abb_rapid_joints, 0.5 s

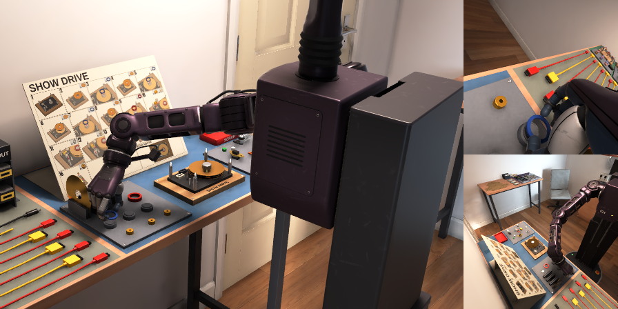R joints 63 16 -75 56 101 -69 -77, 524 3 35, 0 0 -100, -26 97 0, 17, tips 14 18 91, 14 59 92, 5 37 56, -8 34 51, -18 34 46. Torso joints 741. Base. Camera -380 842 754, 52 -75 -41, -81 -59 6
MoveAbsJ [62.6,16.5,-75.3,55.7,101.3,-68.6,-77.1], vmax, fine, tool0;
g_MoveTo 17.0;
Set_thumb [14.1,18.1,90.8];
Set_index [14.5,58.6,92.2];
Set_middle [5.3,36.8,56.5];
Set_ring [-8.2,34.5,50.7];
Set_little [-17.7,33.7,46.0];
Set_torso [741.4];
Set_base [0.0,0.0,0.0];

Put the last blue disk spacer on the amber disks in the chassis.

MoveAbsJ [64.4,30.2,-74.5,69.2,104.5,-67.8,-67.4], vmax, fine, tool0;
g_MoveTo 2.0;
Set_thumb [13.7,20.6,89.5];
Set_index [15.1,54.0,90.8];
Set_middle [5.3,36.8,56.4];
Set_ring [-8.3,34.1,50.9];
Set_little [-17.4,33.7,46.0];
Set_base [-0.2,-0.1,0.0];
